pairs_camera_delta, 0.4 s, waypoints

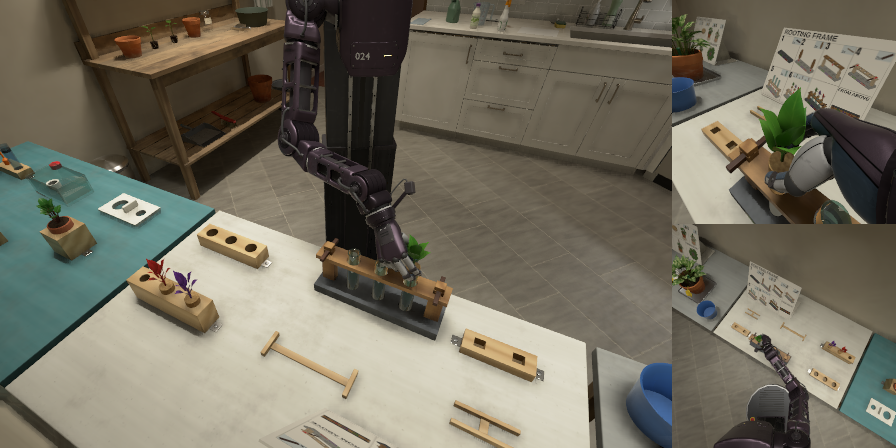R 168 92 741, 59 65 47, -12 65 -75, 26, tips 12 19 104, 20 56 105, 6 59 105, -9 36 49, -18 35 44. Base. Camera 724, 0 -75 -66

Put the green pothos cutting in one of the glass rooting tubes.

position x=+0 y=+7 z=+6 grip=-15 thumb thumb_x=+0 thumb_y=+7 thumb_z=-2 index index_x=+0 index_y=-2 index_z=+0 middle middle_x=-1 middle_y=-3 middle_z=-1 ring ring_x=+0 ring_y=+0 ring_z=+0 little little_x=+0 little_y=-1 little_z=+1 | base forward=+0 left=+0 turn_left=+0.0
